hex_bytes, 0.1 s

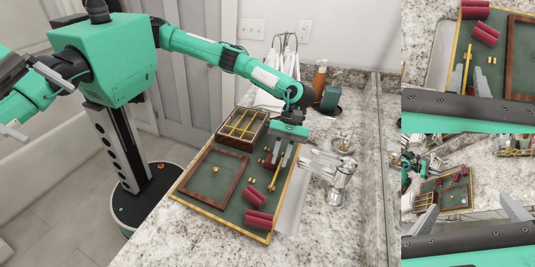R -294 194 328, 75 65 -12, -40 31 -86, 110. L 207 505 461, -30 80 -52, -86 0 51, 20. Base. Camera 599, -4 63 77, 100 7 0

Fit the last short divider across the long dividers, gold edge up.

8008008008008008000007D97FF832800800800D28800800800
